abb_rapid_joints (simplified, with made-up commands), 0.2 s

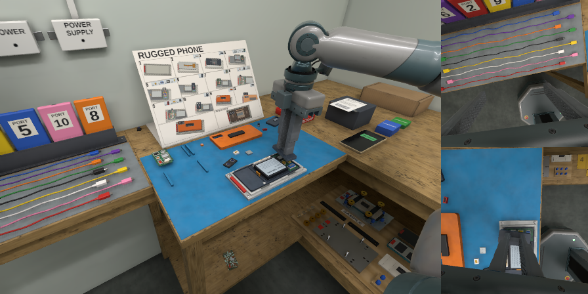R joints 132 70 -115 116 109 -98 -40, 473 -423 59, 0 0 -100, -100 10 0, 21. L joints 145 35 -123 92 132 -94 44, 554 248 227, 0 0 -100, 0 -100 0, 128. Torso joints 463. Base. Head -28 34. Camera 132 -42 384, 73 -39 -56, -47 -88 0
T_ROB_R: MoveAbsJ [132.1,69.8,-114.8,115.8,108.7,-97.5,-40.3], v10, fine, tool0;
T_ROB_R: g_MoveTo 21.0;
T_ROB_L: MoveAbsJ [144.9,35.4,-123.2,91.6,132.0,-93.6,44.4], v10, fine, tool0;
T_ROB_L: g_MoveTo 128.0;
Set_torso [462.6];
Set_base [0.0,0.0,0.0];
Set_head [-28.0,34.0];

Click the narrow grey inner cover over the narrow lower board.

T_ROB_R: MoveAbsJ [131.0,71.4,-114.0,118.2,107.9,-97.3,-48.5], v80, fine, tool0;
T_ROB_R: g_MoveTo 16.3;
